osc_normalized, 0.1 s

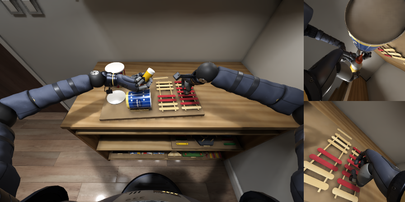R 574 -168 81, 0 0 -100, 100 8 0, 8, tips 17 30 107, 18 63 108, 6 44 74, -10 40 66, -22 39 59. L 561 36 179, 66 -75 4, 73 65 24, 29, tips 15 -23 125, 24 -67 125, 6 -69 126, -10 -43 55, -22 -42 50. Base. Head 1 50. Camera 128 1 521, 64 1 -77, 2 -100 0

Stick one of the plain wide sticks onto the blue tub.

[0.000, 0.000, 0.000, 0.000, 0.000, 0.000, 0.83, 0.000, 0.000, 0.000, 0.000, 0.000, 0.000, 0.000, 0.000, 0.000, 0.000, 0.000, 0.000, 0.000, 0.000, 0.000, -0.013, 0.079, -0.019, 0.000, 0.000, 0.000, 0.70, 0.000, 0.000, 0.000, 0.000, 0.000, 0.000, 0.000, 0.000, 0.000, 0.000, 0.000, 0.000, 0.000, 0.000, 0.000, 0.000, 0.000, 0.000, 0.000, 0.000]
